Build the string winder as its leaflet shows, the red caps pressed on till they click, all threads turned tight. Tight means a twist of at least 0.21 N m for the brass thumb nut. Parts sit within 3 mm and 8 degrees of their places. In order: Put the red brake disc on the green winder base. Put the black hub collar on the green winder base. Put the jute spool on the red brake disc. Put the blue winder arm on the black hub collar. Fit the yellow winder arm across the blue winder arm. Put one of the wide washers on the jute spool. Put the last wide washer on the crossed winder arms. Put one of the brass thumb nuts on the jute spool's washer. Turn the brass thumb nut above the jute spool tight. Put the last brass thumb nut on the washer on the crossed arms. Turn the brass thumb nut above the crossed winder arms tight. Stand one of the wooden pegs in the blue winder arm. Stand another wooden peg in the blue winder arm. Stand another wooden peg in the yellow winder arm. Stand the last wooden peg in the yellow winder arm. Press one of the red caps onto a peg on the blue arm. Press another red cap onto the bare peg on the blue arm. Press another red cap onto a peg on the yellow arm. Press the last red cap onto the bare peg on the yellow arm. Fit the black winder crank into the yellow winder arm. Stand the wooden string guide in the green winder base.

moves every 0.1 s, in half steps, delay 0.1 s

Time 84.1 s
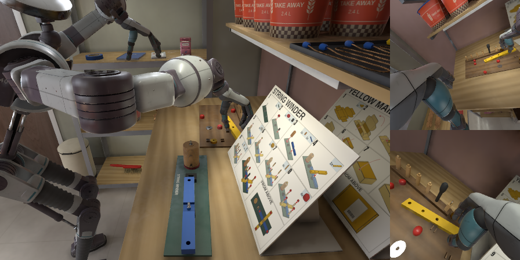C528 R543610465499600500598501519044t521526653i530590655m506590655e459542359 L441550530500600500409500459119t521514652i530370654m506370654e375503628

R502510503
R501502502
hold
hold
hold
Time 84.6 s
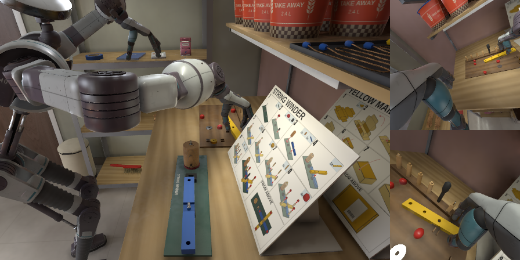C528 R543612465500600500598500519044t521526653i530590655m506590655e459542359 L441550530500600500409500459119t521514652i530370654m506370654e375503628

R500508500
R500516500e504494505
R501526502e505490506
R501526502e506492505
R500524500
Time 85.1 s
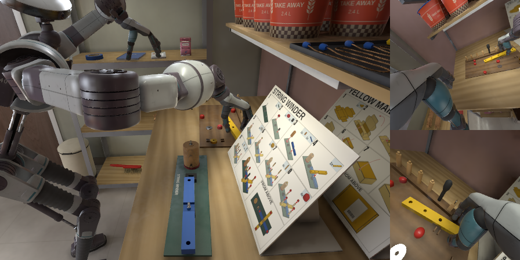C528 R544616466500600500598500519044t521526653i530590655m506590655e460541360 L441550530500600500409500459119t521514652i530370654m506370654e375503628

R500514500
hold
R499504498
Rm500502500
